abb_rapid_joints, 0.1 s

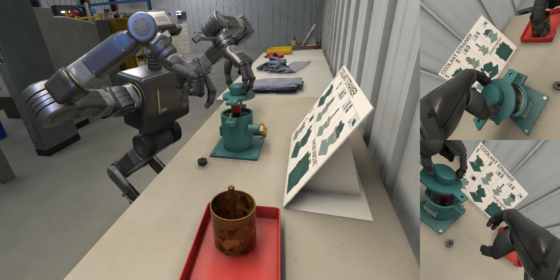R joints 131 61 -85 105 -80 83 -157, 475 -247 238, 0 0 -100, 90 43 0, 48, tips 15 15 125, 23 78 126, 6 78 126, -10 40 66, -22 39 60. L joints 136 17 -92 97 91 -82 71, 479 -27 224, 0 1 -100, -98 18 1, 49, tips 15 -15 124, 24 -78 125, 6 -79 125, -10 -42 56, -22 -42 51. Torso joints 183. Base. Camera 907 -746 436, -56 70 -43, 81 58 -10
T_ROB_R: MoveAbsJ [131.4,60.9,-84.6,105.4,-79.6,83.1,-156.7], vmax, fine, tool0;
T_ROB_R: g_MoveTo 48.0;
T_ROB_R: Set_thumb [15.0,15.1,124.5];
T_ROB_R: Set_index [23.4,78.2,126.1];
T_ROB_R: Set_middle [5.8,78.0,125.7];
T_ROB_R: Set_ring [-10.0,40.0,65.9];
T_ROB_R: Set_little [-21.6,38.8,59.6];
T_ROB_L: MoveAbsJ [136.1,17.3,-91.8,97.0,91.2,-82.3,71.0], vmax, fine, tool0;
T_ROB_L: g_MoveTo 49.2;
T_ROB_L: Set_thumb [15.0,-14.7,124.3];
T_ROB_L: Set_index [23.8,-78.5,125.4];
T_ROB_L: Set_middle [6.2,-79.3,125.1];
T_ROB_L: Set_ring [-10.4,-42.3,56.1];
T_ROB_L: Set_little [-22.1,-41.6,50.7];
Set_torso [183.3];
Set_base [0.0,0.0,0.0];

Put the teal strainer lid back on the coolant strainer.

T_ROB_R: MoveAbsJ [131.3,60.8,-84.7,105.5,-79.7,83.0,-156.5], vmax, fine, tool0;
T_ROB_R: g_MoveTo 48.2;
T_ROB_R: Set_thumb [15.2,14.5,124.6];
T_ROB_R: Set_middle [5.8,78.1,125.6];
T_ROB_R: Set_ring [-10.0,39.9,66.0];
T_ROB_R: Set_little [-20.9,38.9,58.9];
T_ROB_L: MoveAbsJ [135.7,14.3,-92.6,96.4,89.9,-82.2,75.4], vmax, fine, tool0;
T_ROB_L: g_MoveTo 34.8;
T_ROB_L: Set_thumb [16.9,-44.2,117.3];
T_ROB_L: Set_index [22.6,-63.2,122.3];
T_ROB_L: Set_middle [6.1,-63.7,121.1];
T_ROB_L: Set_ring [-10.6,-42.6,56.0];
T_ROB_L: Set_little [-21.6,-41.6,51.0];
Set_base [0.0,-0.1,0.0];
